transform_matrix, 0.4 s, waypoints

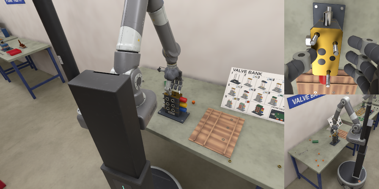R 441 -91 200, 1 -1 -100, 98 -21 1, 53, tips 0 -39 176, 30 37 178, 0 37 178, -30 37 178. Base. Camera -457 -360 860, 71 40 -59, 41 -90 -12
matrix: 0.211 0.977 0.008 0.441 0.977 -0.211 -0.011 -0.091 -0.009 0.010 -1.000 0.200; gripper: 0.053; thumb: 0.000 -0.039 0.176; index: 0.030 0.037 0.178; middle: 0.000 0.037 0.178; ring: -0.030 0.037 0.178
base: 0.000 0.000 0.000

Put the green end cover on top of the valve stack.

matrix: 0.225 0.974 0.006 0.463 0.974 -0.225 -0.007 -0.081 -0.005 0.007 -1.000 0.255; gripper: 0.085; thumb: 0.000 -0.056 0.176; index: 0.030 0.053 0.178; middle: 0.000 0.053 0.178; ring: -0.030 0.053 0.178
